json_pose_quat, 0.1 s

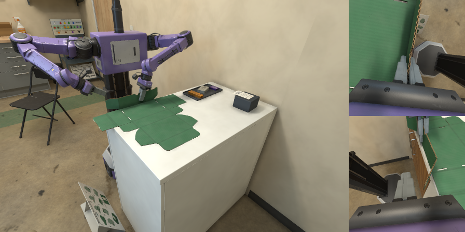R 303 -243 992, 1 81 -58, 100 -1 0, 0. L 385 -48 938, 1 -34 -94, -100 -1 0, 7. Base. Camera 1309 -523 1442, -66 54 -52, 61 79 4
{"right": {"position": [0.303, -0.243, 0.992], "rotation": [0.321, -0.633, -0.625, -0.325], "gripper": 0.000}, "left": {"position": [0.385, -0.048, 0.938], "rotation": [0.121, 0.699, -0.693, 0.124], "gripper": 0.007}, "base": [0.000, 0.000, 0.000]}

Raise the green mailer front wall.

{"right": {"position": [0.325, -0.243, 0.952]}, "left": {"position": [0.385, -0.048, 0.937], "rotation": [0.122, 0.699, -0.693, 0.123], "gripper": 0.000}}
